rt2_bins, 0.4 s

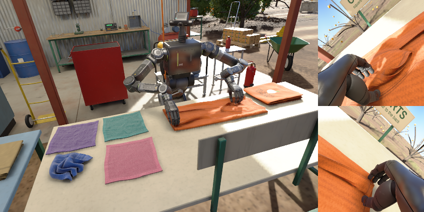R 568 -270 833, 25 0 -97, 97 0 25, 42, tips 15 18 124, 21 76 126, 4 75 125, -13 76 122, -28 77 109. L 478 220 836, 25 0 -97, -97 0 -25, 42, tips 15 -18 124, 21 -75 125, 4 -75 125, -13 -75 122, -28 -77 109. Base. Camera 1537 -615 1516, -85 21 -48, 28 96 -6

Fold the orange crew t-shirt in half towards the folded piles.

0 119 128 127 128 152 128 145 128 128 128 128 128 128 128 128 128 128 128 128 128 128 128 120 128 128 128 151 128 143 128 128 128 128 128 128 128 128 128 128 128 128 128 128 128 128 128 128
